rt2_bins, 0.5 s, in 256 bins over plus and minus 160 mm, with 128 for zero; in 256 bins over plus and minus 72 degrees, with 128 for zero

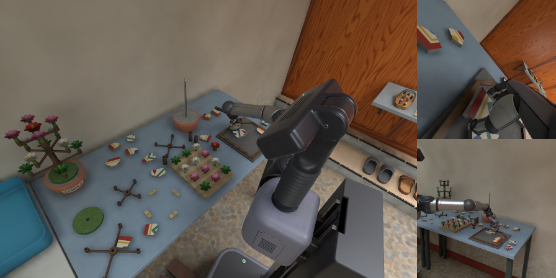R 415 -581 46, 0 0 -100, -31 -95 0, 38, tips 14 4 105, 12 72 105, 6 38 53, -8 36 47. Base. Camera 97 365 867, 33 -64 -69, -86 -50 5

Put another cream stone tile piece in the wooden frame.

0 126 128 120 128 128 128 183 128 128 128 128 128 128 128 128 128 128 128 128 128 128 128
